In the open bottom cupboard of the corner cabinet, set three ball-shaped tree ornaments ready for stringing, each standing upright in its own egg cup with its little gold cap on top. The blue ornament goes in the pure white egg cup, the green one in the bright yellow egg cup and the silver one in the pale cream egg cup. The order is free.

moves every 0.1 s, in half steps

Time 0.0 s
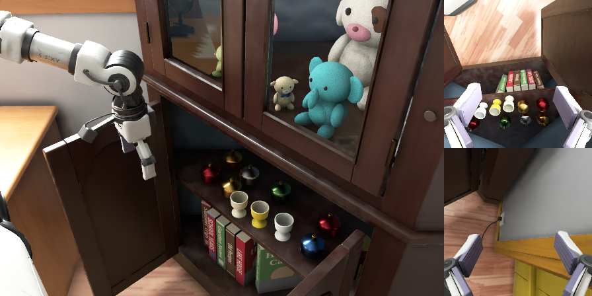C538 R581656284528571564590457509096e560556200 L457652428500600500445500584096e382572423

R499498498 L499498498
L505502496498494497500
L512510493496484491500
L520516490493474488500
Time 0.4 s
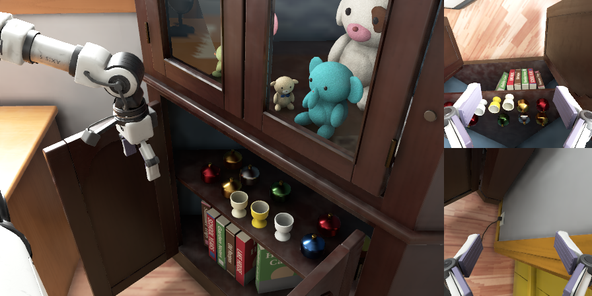C538 R581656285528572564590457509096e560556200 L459653427504600498439504579096e382573423

L525518487489470485500
L529516486489468485500
L529518486491468484500
L528518487490468483500
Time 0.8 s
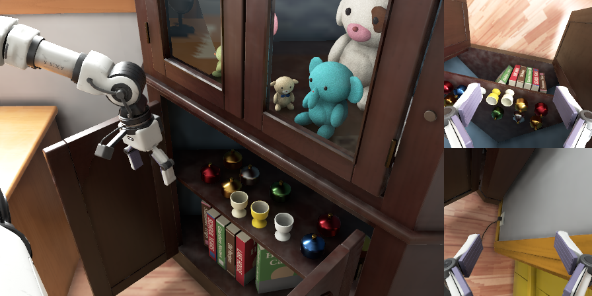C538 R581656285528572564590457509096e560556200 L465658425515599493423517562096e384574424

L528518487488468484500
L527516490488468484500
L529516489488468484500
L529518489487468485500
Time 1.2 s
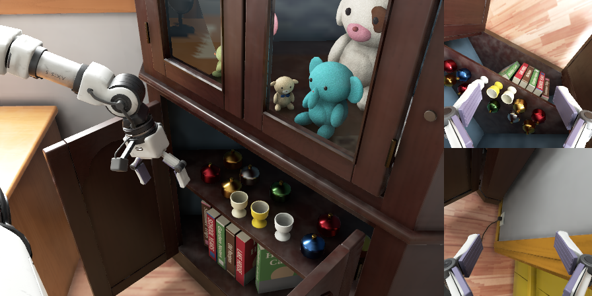C538 R581656285528572564590457509096e560556200 L471662422529595489413531540096e384578425

L527516490487468485500
L526514491485468486500
L525516490485468486500
L526516491483470487500
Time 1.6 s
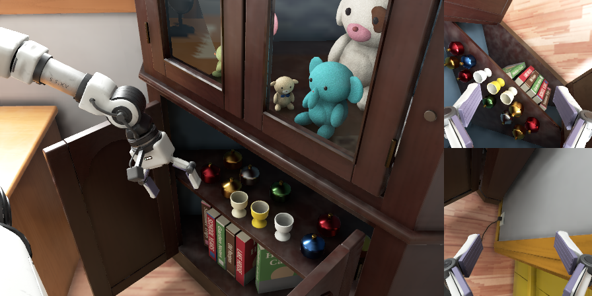C538 R581656285528572564590457509096e560556200 L477666420541590487410542514096e386579426

L527516490482470486500
L526514491482472486500
L524514492481472487500
L525514494479470488500
